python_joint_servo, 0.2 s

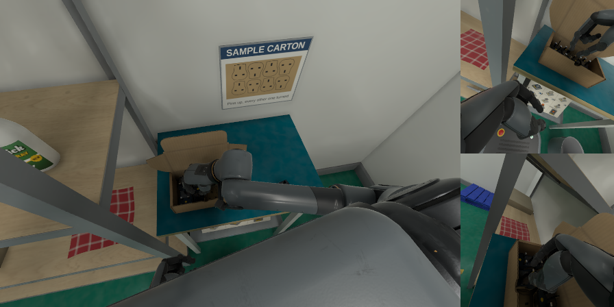R joints 6 43 -55 129 17 -54 20, 383 -13 894, 2 8 -100, 64 76 8, 4, tips 17 32 123, 25 61 125, 6 44 75, -13 40 67. L joints -58 27 -33 131 22 -29 52, 189 68 819, -6 -83 -55, -85 -24 47, 4, tips 17 -32 123, 25 -61 125, 6 -44 75, -13 -40 67. Torso joints 750. Base. Head -21 57. Camera 115 -25 1491, 51 -19 -84, -35 -94 0
right.servo_j([0.105, 0.747, -0.962, 2.259, 0.303, -0.948, 0.342])
right.gripper.move(0.004)
right.move_thumb(0.017, 0.032, 0.123)
right.move_index(0.025, 0.061, 0.125)
right.move_middle(0.006, 0.044, 0.075)
right.move_ring(-0.013, 0.040, 0.067)
left.servo_j([-1.016, 0.478, -0.582, 2.288, 0.384, -0.508, 0.901])
left.gripper.move(0.004)
left.move_thumb(0.017, -0.032, 0.123)
left.move_index(0.025, -0.061, 0.125)
left.move_middle(0.006, -0.044, 0.075)
left.move_ring(-0.013, -0.040, 0.067)
torso.move(0.750)
base.move(0.000, 0.000, 0.000)
head.move(-0.362, 0.999)

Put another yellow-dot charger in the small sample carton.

right.servo_j([-0.008, 0.919, -0.886, 2.369, 0.257, -0.814, 0.284])
right.move_index(0.024, 0.061, 0.125)
right.move_middle(0.006, 0.044, 0.074)
right.move_ring(-0.013, 0.040, 0.066)
left.servo_j([-1.019, 0.475, -0.584, 2.289, 0.379, -0.508, 0.900])
left.move_thumb(0.017, -0.031, 0.124)
head.move(-0.360, 0.998)
